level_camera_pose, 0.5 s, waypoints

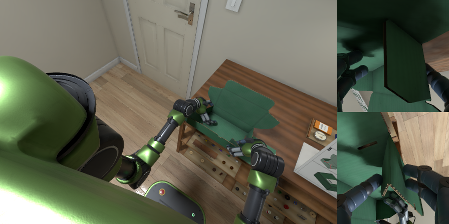R 319 701 257, -28 86 41, -82 0 -57, 28, tips 0 -22 144, 12 22 146, -12 24 146. L 255 718 446, 75 65 -9, 24 -14 96, 74, tips 0 45 145, 12 -50 146, -12 -43 147. Base. Head 33 57. Camera 1550, 0 84 54, 100 0 0
R580675314472586541418500443028t500500500i500500500m500500500 L564679362575565491524486596074t500500500i500500500m500500500 B500500500 E500500

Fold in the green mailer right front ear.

R580675315472587541418500443022t500504499i500498500m500496499 L564682361575566493524484596068t500500501i500505501m500499500
